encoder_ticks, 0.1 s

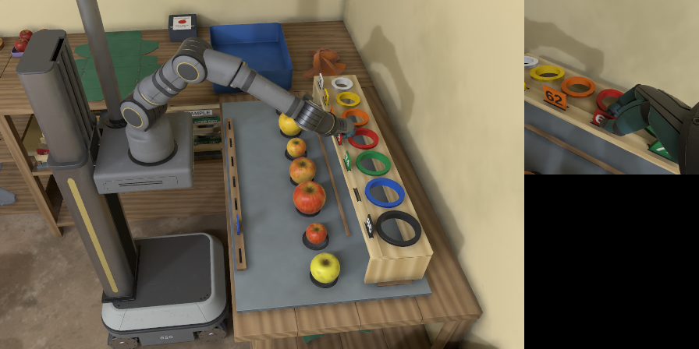R joints 31 36 12 83 51 39 -46, 613 -77 153, 7 49 -87, 100 -4 6, 5, tips 13 30 104, 17 47 106, 4 47 105. Torso joints 513. Base. Camera 279 -1105 1028, 7 71 -70, 99 -10 0
2398,2462,2185,2996,2629,2495,1526,5,13,30,104,17,47,106,4,47,105,513,0,0,2048

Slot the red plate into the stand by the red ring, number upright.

2396,2424,2171,3000,2609,2519,1555,17,13,23,104,17,55,106,4,54,105,513,0,0,2048
